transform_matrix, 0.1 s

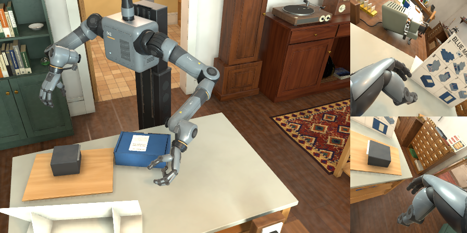R 503 -51 993, -15 -9 -98, 98 15 -16, 71, tips 17 3 124, 28 90 125, 6 90 125, -16 90 121. L 512 608 928, 81 -49 -33, -30 -82 48, 44, tips 17 -16 124, 26 -77 125, 6 -77 125, -13 -40 67. Base. Camera 1134 1235 1829, -62 -53 -58, -65 76 1
right matrix: -0.161 0.975 -0.150 0.503 0.985 0.149 -0.088 -0.051 -0.063 -0.162 -0.985 0.993; gripper: 0.071; thumb: 0.017 0.003 0.124; index: 0.028 0.090 0.125; middle: 0.006 0.090 0.125; ring: -0.016 0.090 0.121
left matrix: 0.508 -0.300 0.807 0.512 0.286 -0.825 -0.487 0.608 0.812 0.479 -0.333 0.928; gripper: 0.044; thumb: 0.017 -0.016 0.124; index: 0.026 -0.077 0.125; middle: 0.006 -0.077 0.125; ring: -0.013 -0.040 0.067
base: 0.000 0.000 0.000

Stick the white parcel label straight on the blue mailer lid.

right matrix: -0.161 0.976 -0.150 0.503 0.985 0.149 -0.088 -0.049 -0.063 -0.162 -0.985 0.993; ring: -0.017 0.090 0.121
left matrix: 0.509 -0.303 0.805 0.510 0.284 -0.824 -0.490 0.610 0.812 0.478 -0.334 0.928; thumb: 0.017 -0.017 0.124; index: 0.026 -0.078 0.125; middle: 0.006 -0.076 0.125; ring: -0.013 -0.040 0.066
base: 0.000 0.000 0.001
